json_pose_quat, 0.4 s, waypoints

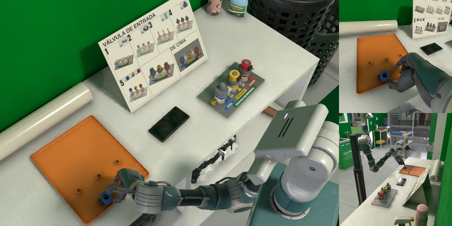R 511 -24 975, 43 23 -87, 46 -89 -1, 29, tips 15 16 124, 15 77 125, 6 43 75, -10 40 66, -21 39 59. Base. Camera 147 392 2127, 23 -54 -81, -91 -41 1
{"arm": {"position": [0.511, -0.024, 0.975], "rotation": [0.065, -0.941, -0.225, -0.245], "gripper": 0.029, "thumb": [0.015, 0.016, 0.124], "index": [0.015, 0.077, 0.125], "middle": [0.006, 0.043, 0.075], "ring": [-0.010, 0.040, 0.066], "little": [-0.021, 0.039, 0.059]}, "base": [0.000, 0.000, 0.000]}

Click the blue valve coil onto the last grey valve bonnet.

{"arm": {"position": [0.541, -0.008, 0.936], "rotation": [0.065, -0.938, -0.230, -0.252], "index": [0.015, 0.076, 0.125], "ring": [-0.010, 0.041, 0.066]}}
